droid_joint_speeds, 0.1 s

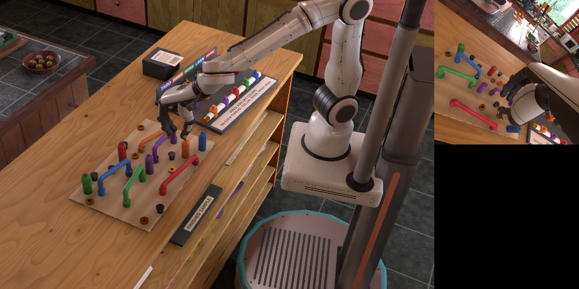R joints -34 -1 119 -55 54 63, 530 205 171, -3 -1 -100, 94 -33 -2, 24, tips 21 44 176, 33 89 178, 9 89 178, -14 57 94, -30 56 84. Torso joints 511. Base. Camera 160 1437 1234, 15 -74 -65, -97 -23 5

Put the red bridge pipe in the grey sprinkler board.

[-0.29, 0.26, 0.02, -0.34, 0.03, 0.68, 0.80, 0.000, 0.000, 0.000, 0.000, 0.000, 0.000, 0.000, 0.000, 0.000, 0.000, 0.000, 0.000, 0.000, 0.000, 0.000, 0.000, 0.000, 0.000, 0.00]
